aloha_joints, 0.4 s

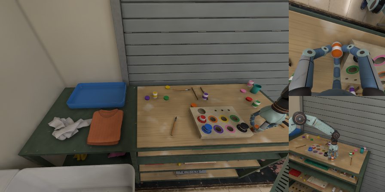R joints 47 36 78 9 59 -125, 386 -426 55, 0 0 -100, 27 96 0, 30, tips 0 -23 147, 20 11 147, -19 11 147. Torso joints 167. Base. Camera 62 206 622, 73 -3 -69, -5 -100 0
[0.819, 0.634, 1.354, 0.165, 1.030, -2.189, 0.21, 0.000, -0.023, 0.147, 0.020, 0.011, 0.147, -0.019, 0.011, 0.147, 0.167, 0.000, 0.000, 0.000]

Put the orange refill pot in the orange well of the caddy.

[0.823, 0.598, 1.334, 0.161, 1.085, -2.182, 0.08, 0.000, -0.014, 0.143, 0.009, 0.005, 0.142, -0.008, 0.005, 0.142, 0.167, 0.000, 0.000, 0.000]
